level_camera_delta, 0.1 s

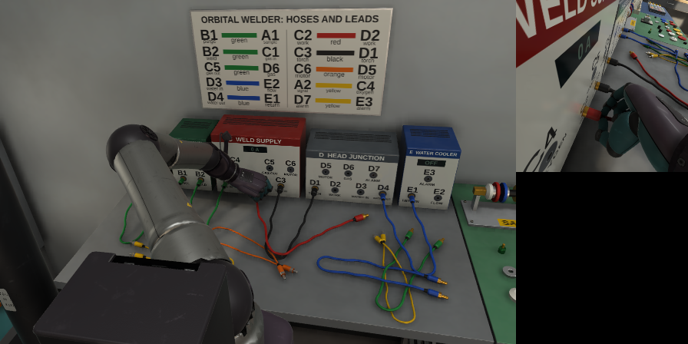R -36 732 1058, 10 90 42, 97 0 -23, 0, tips 16 40 105, 18 56 109, 7 45 63, -11 43 56, -22 42 51. Base. Camera 761, -3 53 85, 100 5 0

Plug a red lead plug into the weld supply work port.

R501498500501498500500t504515491i504482488m500500500r500500500l500500500 B500500500
